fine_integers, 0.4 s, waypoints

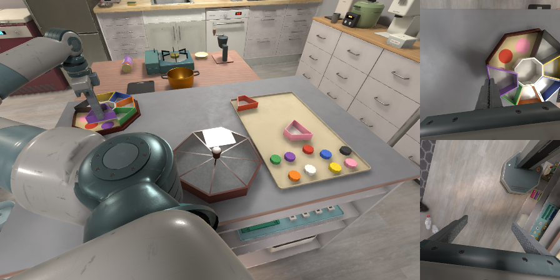R 437 -394 294, 0 0 -100, 0 100 0, 128. L -2 797 91, 0 -1 -100, 10 99 -1, 2. Base. Head 62 44. Camera 89 74 537, 34 63 -70, 88 -47 0
43662,-39375,29449,-2,-31402,-12,12800,-190,79671,9087,1612,31358,-88,250,0,0,0,10832,7696

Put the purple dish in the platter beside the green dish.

43710,-39366,29435,-2,-31407,-17,12800,-367,79765,8487,1622,31373,-30,383,-22,-1,3,10823,7694
